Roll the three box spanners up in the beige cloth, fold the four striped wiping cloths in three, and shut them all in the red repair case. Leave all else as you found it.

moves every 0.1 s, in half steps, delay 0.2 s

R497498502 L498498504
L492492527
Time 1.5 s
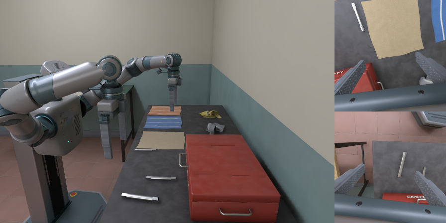C519 R455592423500600500515500599128e375552416 L507602568500600500515500599128e444550625

L482480563503498501500
R498496504 L474470597504496499500
L470464612506496498500
L469464618506496498500e467480580
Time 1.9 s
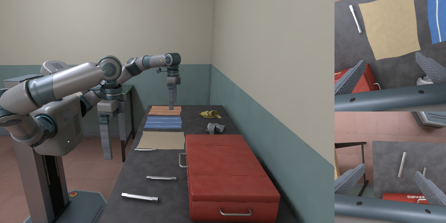C519 R455592423500600500515500599128e375552416 L505599576500600501514499599128e442548632

L470464617507496500500e465482577
L469464615507496500500e465484572
L468464616507496500500e465490572
L469464618507496500500e463492571
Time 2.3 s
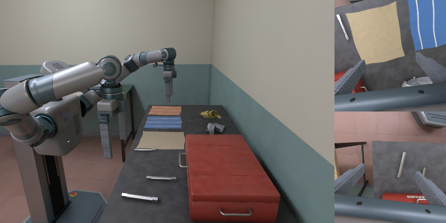C519 R455592424500600500515500599128e375552416 L500593596501600505512495599128e436545647

L469466618507494500500e464494568
L469466618506494501500e463496564
L468464616506496501500
L470464617507496500500
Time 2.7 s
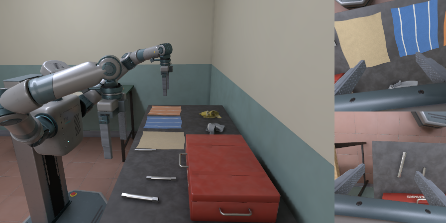C519 R455592424500600500515500599128e375552416 L494588615501600509509491599128e428543660

L470464617507496500500
L468464616507496500500e464500551
R498498501 L468464616507496500500e462500547
L468464616507496500500e463500545
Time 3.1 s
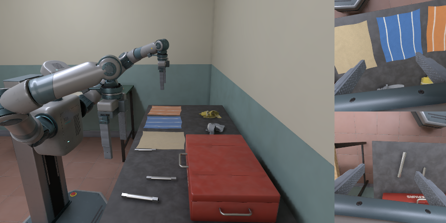C519 R455592424500600500515500599128e375552416 L489582635501599512507488599128e421544670

L469466615507496500500e462498540
L469466615507496500500e458490534
L469464615509494499500e452480525
L468464616509494499500e450476519
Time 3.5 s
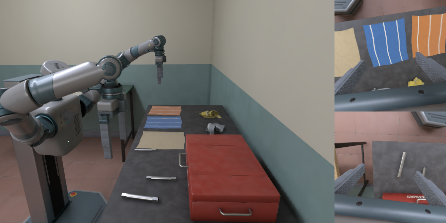C519 R455592424500600500515500599128e375552416 L484576655501599516505484599128e413543678

L469462615509496499500e452476515
L475470592507496500500e465482509
L484482554e482490502
Le496496498
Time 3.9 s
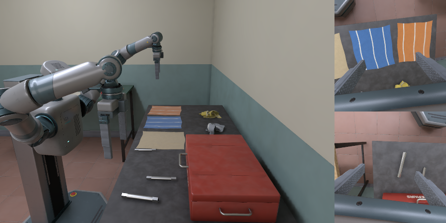C519 R455592424500600500515500599128e375552416 L479570674501598520502480598128e404540682

hold
hold
hold
hold
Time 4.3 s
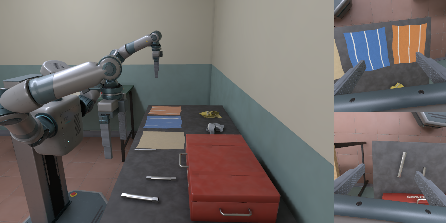C519 R456592424500600500515500599128e375552416 L478570676500598521501479598128e403539682

hold
L497498499
L496496501
hold
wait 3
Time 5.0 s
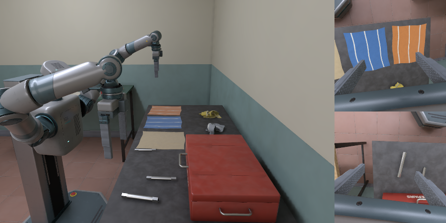C519 R455592424500600500515500599128e375552416 L478569676500598521501479598128e403539682

R498496501 L498496501
R498488501e504490502 L497488499e504488495
R498474501e504476502 L497476499e504476495
R497460499e504462502 L497462499e503460498
R497448499e506452501 L497450499e505452497
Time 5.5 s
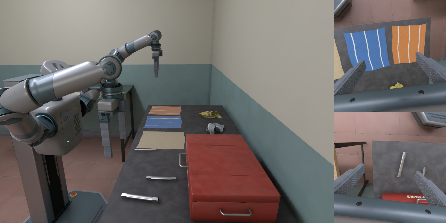C519 R456591424500600500515500599128e375551416 L478568676500598521501479598128e403537682

R497438499e507446503 L498438501e505444494
R498432501e507442507 L498430501e508442490
R498436501e506444505 L498434501e506444491
R498444501e505446504 L497444499e505448497
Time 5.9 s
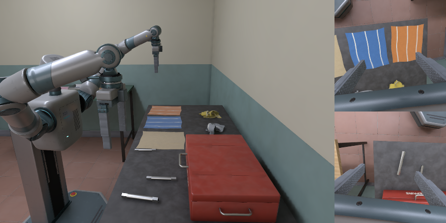C519 R456581424500600500515500599128e375542417 L478558676500598521501479598128e403528681

R497448499e503448501 L497448499e503448498
R497448499e504448502 L497448499e503448498
R497444499e504448502 L498444501e505448497
R497446499e506448501 L498446501e503448498
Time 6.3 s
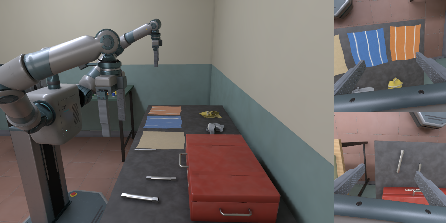C519 R456572424500600500515500599128e375533417 L478549676500598521501479598128e403519681

R498442501e506446501 L498444501e505446497
R498444501e506446501 L497444499e503446498
R497444502e504446502 L497444499e503446498
R496446501e504446502 L496446501e503448498
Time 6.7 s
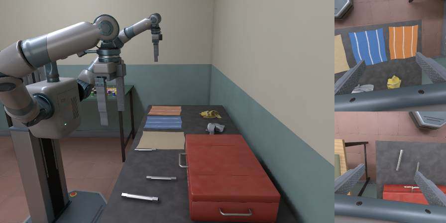C519 R456562424500600500515500599128e376523417 L478539676500598521501479598128e403510681

R497448499e504448502 L496448501e503448498
R497444499e506448501 L497446499e505448497
R498444501e506448501 L498444501e505446497
R498444501e506446501 L498444501e505446497
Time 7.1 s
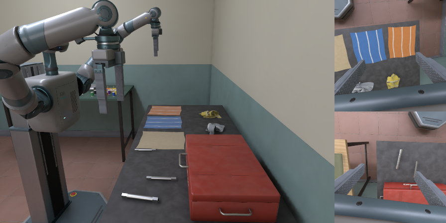C519 R456553424500600500515500599128e375514417 L478530676500598521501479598128e403501681

R498448501e506448501 L498448501e504446499
R497456499e503450498 L497456499e502450503
R496468501e502462499 L497468499e502462503
R497482499
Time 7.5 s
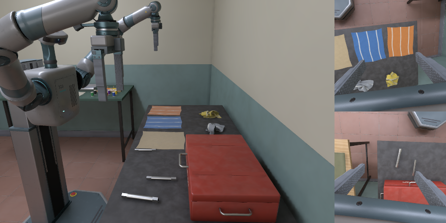C519 R456544424500600500515500599128e375505416 L478521676500598521501479598128e403491682

hold
hold
R498496501
L496496501
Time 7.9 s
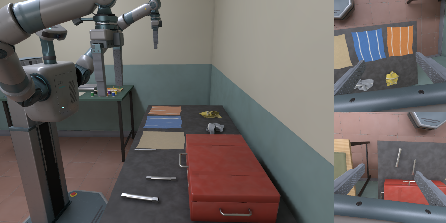C519 R456542424500600500515500599128e375503416 L478520676500598521501479598128e403489682

hold
L496496501
B502503504
B508513515
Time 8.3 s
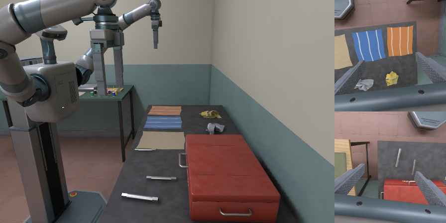C519 R456542424500600500515500599128e375502416 L478519676500598521501479598128e403489682

B515525530
B519533539
B519532537
B513521525
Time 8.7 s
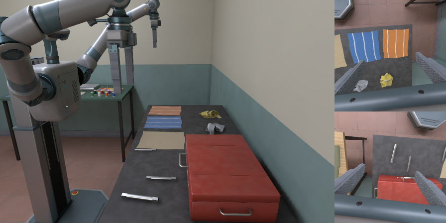C519 R476542445500600500506500600128e393502428 L475520699498598521492479597128e400489695

hold
hold
hold
hold
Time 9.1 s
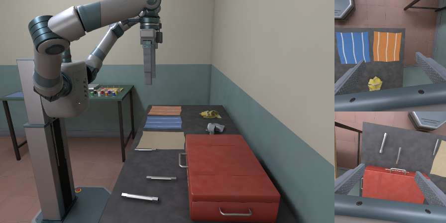C519 R481542454500600499503501600128e402503435 L473520707498598520489480597128e397488703

L510512518498500501500
hold
hold
hold
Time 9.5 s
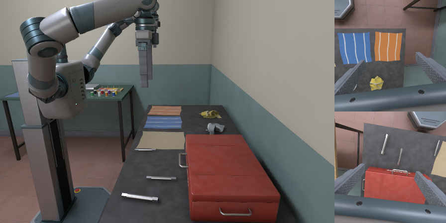C519 R482542453500600500503500600128e402502436 L474520706497598521490479597128e398489703

hold
hold
hold
hold
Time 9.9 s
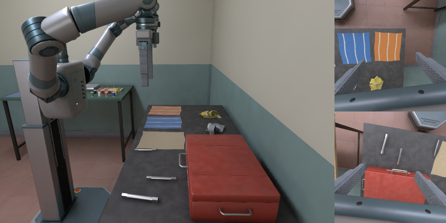C519 R481542452500600500504500600128e402502435 L473519706498598521490479597128e398489703

R493540497500502500491
R486584490500504500483
R482620484500506500500e479556451
R482628481500506500491e479558454
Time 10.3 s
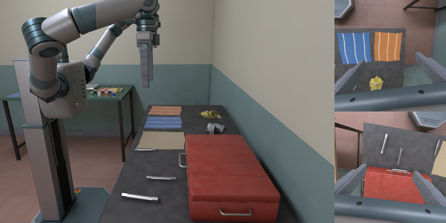C519 R480551452500600500505500600111e401505433 L473519706498598521490479597128e398489703

R483628482500506500500
R483628485502506499491e487574456
R484626487502506499500e488580457
R483626485502506499492
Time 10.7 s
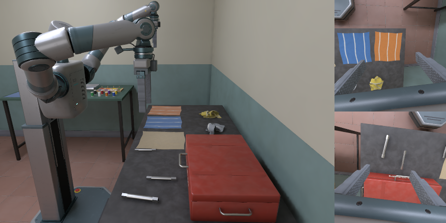C519 R478570449500600500508501600093e397516425 L473519706498598521490479597128e398489703

R483626485e491580465
R482628484500506500491
R482628484500506500500
R483628485500506500491
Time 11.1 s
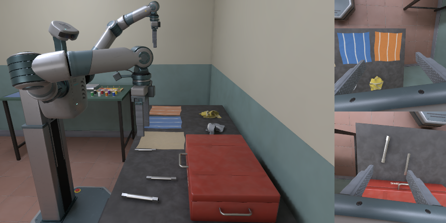C519 R475592446500600500511500599076e395530418 L473519706498598521490479597128e398489703

R483626485500506500500e492566481
R483626485500506500492
R484626484501506497500
R484626484501506497491
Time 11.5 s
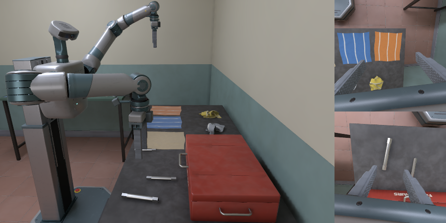C519 R473614444499600500515500599059e393541415 L473519706498598521490479597128e398489703

R483628485
R484620487500506500500
R487584492
R494542495
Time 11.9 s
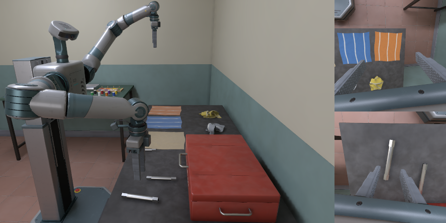C519 R470637441499600500518500598050e392549413 L473519706498598521490479597128e398489703

R497510499
hold
hold
hold
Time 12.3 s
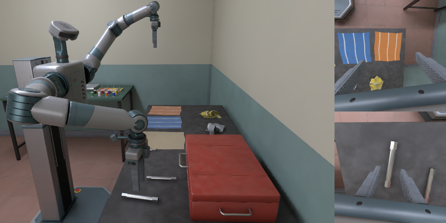C519 R470642440499600500519500598050e393551413 L473519706498598521490479597128e398489703

hold
R497496499
R496496501
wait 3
R499520503
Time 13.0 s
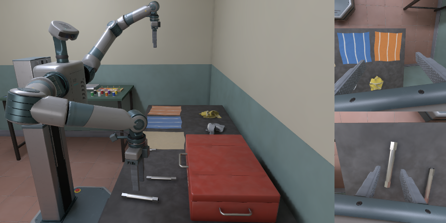C519 R469642440499600500519500598050e392551413 L473519706498598521490479597128e398489703

R499544503
R499564503
R501566502
R499558503
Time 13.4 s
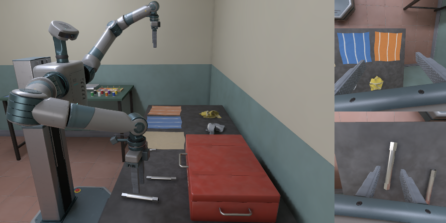C519 R470648441499600500519500598050e394553413 L473519706498598521490479597128e398489703

R497548502
R498530501
hold
hold
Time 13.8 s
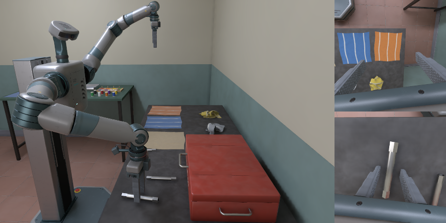C519 R470657441499600500519500598050e396556414 L473519706498598521490479597128e398489703

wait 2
R498498501499500498460
R498498501499500498460
R498496501500500500460
hold
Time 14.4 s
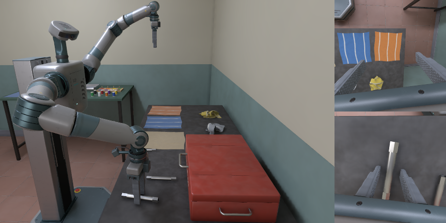C519 R470658441500600500519500598050e396556414 L473519706498598521490479597128e398489703

hold
R497498499500500500460
R497500499500500500479
hold
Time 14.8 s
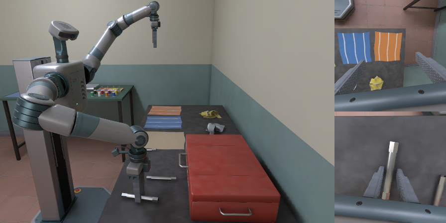C519 R470657441500600500519500598021e396556414 L473519706498598521490479597128e398489703

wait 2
R500476507
R500452514
R503432522e498472501
R502430528500502500500
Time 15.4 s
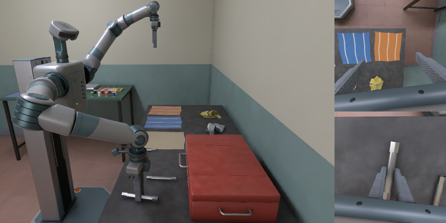C519 R470653442500600500519500598021e396555414 L474519706498598521490479597128e398489703

R504448555500512500500
R506472588500524500500
R509490613500532500500
R508498623500536500500e570486535
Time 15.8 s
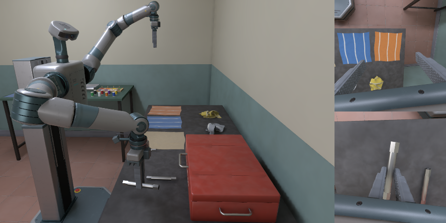C519 R471646450500600500525500597021e398551415 L473519706498598521490479597128e398489703

R508498625500536500500e572484538
R508496625502536499500e576484545
R507496624502536499500e576488548
R507496624502536499500e581490556
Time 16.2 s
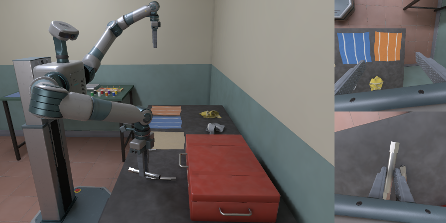C519 R472646471500600499545501589021e410549421 L474519706498598521490479597128e398489703

R507498624502538499500e582492560
R508498623502538499500e584494566
R507498624502538499500e583496572
R508498623502536499500e580496576
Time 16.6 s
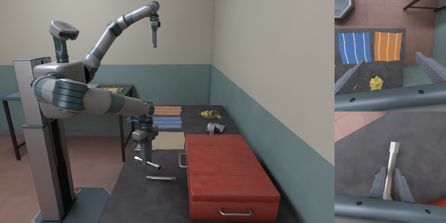C519 R474646492500600499564501577021e423547431 L474519706498598521490479597128e398489703

R507498624502536499500e578496580
R508498623501536502500e576500584
R508498623501536502500e575498592
R508498623502538499500
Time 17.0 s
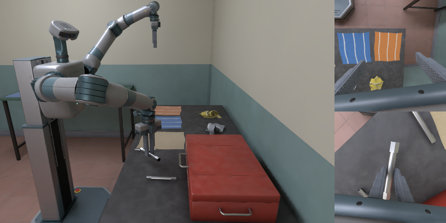C519 R475646513500600499579500562021e436546445 L473519706498598521490479597128e398489703

R508496623502538499500
R505496622502536499500
R507498621502536499500
R507498621502536499500e552504605
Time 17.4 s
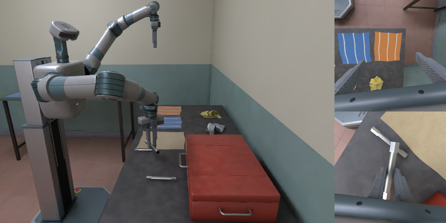C519 R477645534499600500590501543021e448546461 L474519706498598521490479597128e398489703

R507498621502538499500e548504610
R508496623502536499500e543502613
R507498621500536500500
R507498621501536497500
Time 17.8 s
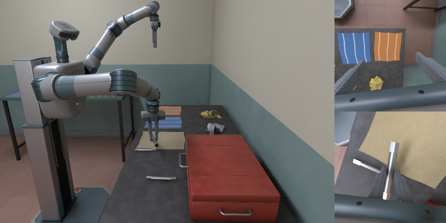C519 R478646555499600500598501522021e456546479 L474519706498598521490479597128e398489703

R507498621501536497500
R507498614502534499500
R505496582502524499500
R501498540502514499500
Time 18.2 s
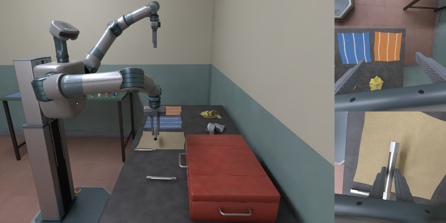C519 R479646576500600499600500501021e460548499 L474519706498598521490479597128e398489703

hold
hold
hold
hold
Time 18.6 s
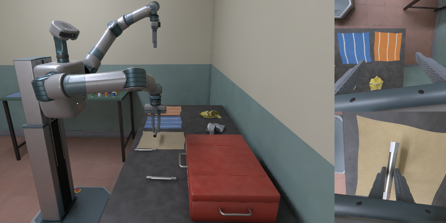C519 R480646581500600500600500494021e461548503 L473519706498598521490479597128e398489703

hold
R509532499
R518564498
R517572496
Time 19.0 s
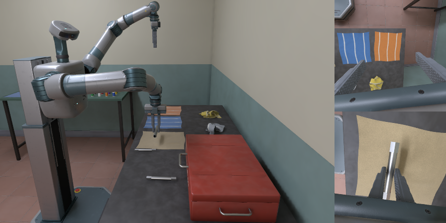C519 R480647581500600500600500495021e461549503 L473519706498598521490479597128e398489703

R511550498
R502522499
hold
R496500498
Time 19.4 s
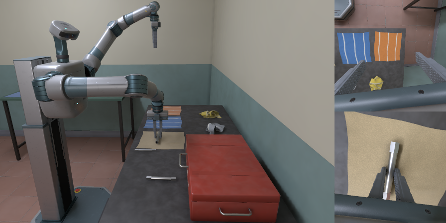C519 R483657581500600500600500495021e462556505 L474519706498598521490479597128e398489703

hold
hold
hold
hold
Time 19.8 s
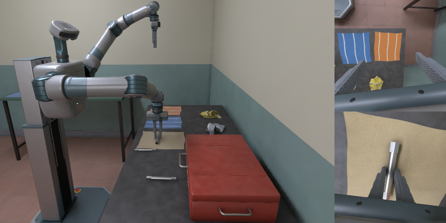C519 R482657581500600500600500495021e462556505 L473519706498598521490479597128e398489703

hold
R498498497
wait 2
R498498497500500500505
hold
R499498498500500500513
R499498498
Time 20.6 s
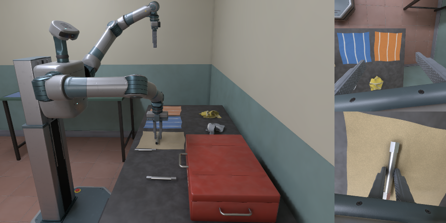C519 R482657581500600500600500495021e462557505 L473519706498598521490479597128e398489703

hold
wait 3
R499472498e499480503
R498446494
R499422477
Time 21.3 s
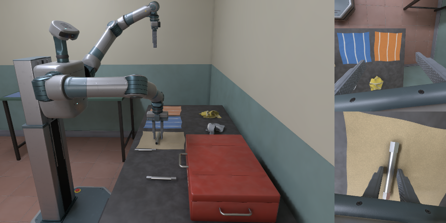C519 R482657581500600500600500495034e462556505 L473519706498598521490479597128e398489703

R499420460
R499442462
R499468477
hold
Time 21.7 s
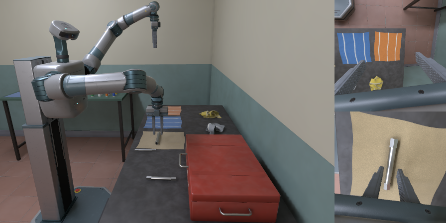C519 R483645577500600500600500495034e460547499 L473519706498598521490479597128e398489703

hold
hold
hold
R498498465500486500500
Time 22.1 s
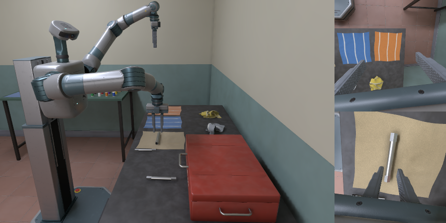C519 R483643575500600500600500495034e460547498 L474519706498598521490479597128e398489703

R500496432500470500503
R501496405500460500500
R501496398500458500500
R501496398500458500500e475496418
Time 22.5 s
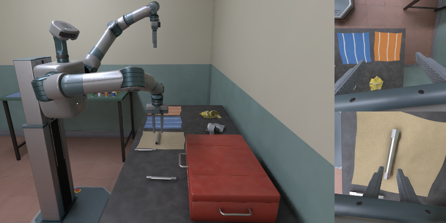C519 R483643569500600500600500505037e459546490 L473519706498598521490479597128e398489703

R500496401500456500500
R500496401500456500500
R500496401498456501503
R502496400498458501500
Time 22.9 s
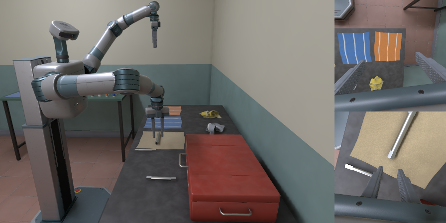C519 R484643552500600500595500530037e454546475 L473519706498598521490479597128e398489703

R502496400498458501500
R501496398500458500500e462498429
R501496398500456500500e458502427
R501496398500456500500e457500433
